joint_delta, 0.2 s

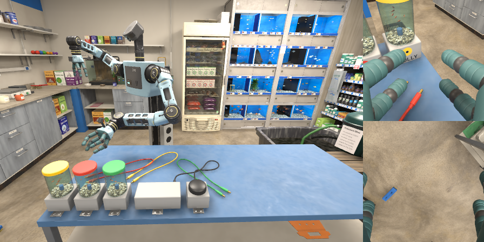R joints 8 110 21 118 -58 104 125, 336 -346 1281, 0 0 -100, 0 100 0, 112, tips 19 -66 131, 19 66 131, -19 66 131, -19 -66 131. L joints 15 46 -51 115 148 71 -3, 537 253 1001, 90 30 -32, 31 -95 0, 36, tips 19 26 131, 19 -26 131, -19 -27 131, -19 26 131. Torso joints 819. Base. Camera 764 1054 1411, -69 -63 -35, -68 73 1

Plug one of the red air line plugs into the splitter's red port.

R499501500499500500499500t500500500i500500500m500500500r500500500 L476655519461505232591500i500500500m500500500r500500500
